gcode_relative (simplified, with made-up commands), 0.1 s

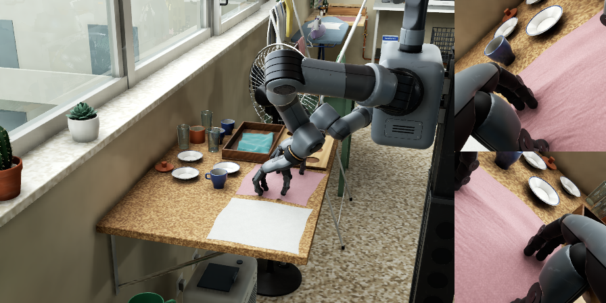R 387 -62 16, 1 2 -100, 100 8 1, 64, tips 17 4 123, 27 81 125, 6 87 124, -16 81 121. L 403 101 16, 1 -2 -100, -100 4 -1, 47, tips 16 -16 123, 26 -74 124, 6 -85 124, -16 -81 121. Base. Camera 92 1618 794, 27 -88 -39, -96 -29 0

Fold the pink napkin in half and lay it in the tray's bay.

T1 G91 G1 X0.0 Y0.0 Z0.0 A0.0 B0.0 C0.0 S59.9
T2 G91 G1 X0.0 Y0.0 Z0.0 A0.0 B0.0 C0.0 S5.9
T2 M100 (index) -0.5 1.8 -0.6
T2 M100 (middle) 0.0 3.4 -1.1
T2 M100 (ring) 1.0 5.2 0.0
